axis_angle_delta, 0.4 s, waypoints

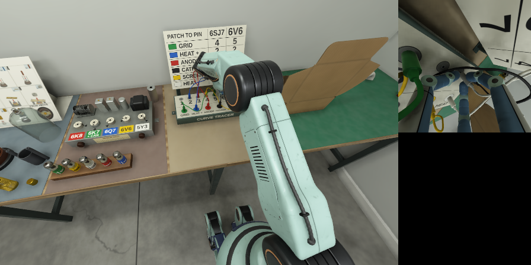R 658 -81 73, 17 -63 -76, 16 -74 65, 13, tips 0 -19 147, 12 5 144, -12 5 145. Base. Head -10 56. Camera 46 198 621, 55 -10 -83, -17 -98 0

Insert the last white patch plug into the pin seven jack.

position: 0.0 0.0 -0.3; rotation: 0.34 0.83 0.43 0.1; gripper: 2.9; thumb: 0.0 -0.3 0.0; index: 1.0 0.8 0.2; middle: -0.9 0.8 0.2
base: 0.0 0.0 0.0
